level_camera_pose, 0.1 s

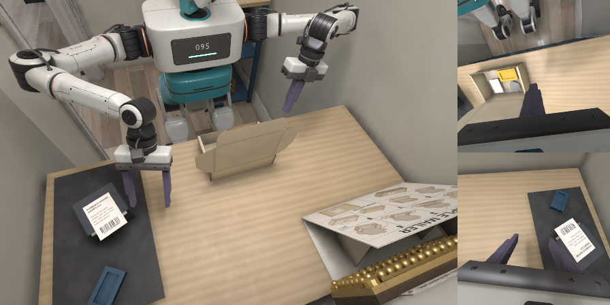R -181 639 245, -1 89 -46, -100 -2 -2, 82. L 233 588 569, -15 96 -22, 95 20 25, 0. Base. Camera 751, 5 84 54, 100 -6 0
R455660311499589454400498498082 L558647392485596478595520525000 B500500500

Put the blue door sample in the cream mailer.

R448661296495587451400499507082
